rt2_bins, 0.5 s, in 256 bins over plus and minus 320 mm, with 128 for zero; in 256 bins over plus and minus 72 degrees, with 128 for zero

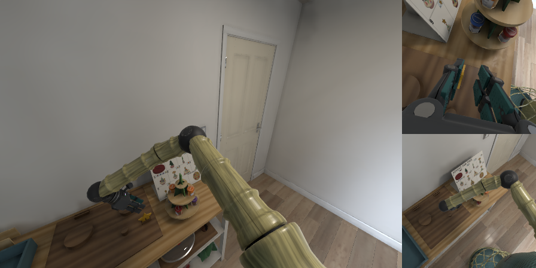R 754 14 164, 7 -57 -82, -99 -14 0, 30. Camera 132 -43 828, 81 -43 -40, -47 -88 0

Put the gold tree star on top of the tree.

0 130 139 119 128 128 127 187
